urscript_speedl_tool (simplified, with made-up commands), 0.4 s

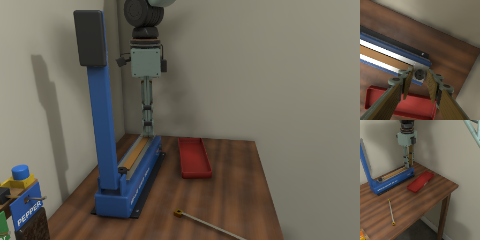R -100 298 823, 0 100 0, -12 0 99, 36. Camera 400, 0 32 95, 100 -1 0

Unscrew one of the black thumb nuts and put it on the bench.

speedl(in_tool([0.000, -0.001, 0.002, 0.00, 0.00, 0.19]), a=5)
rq_move(226)
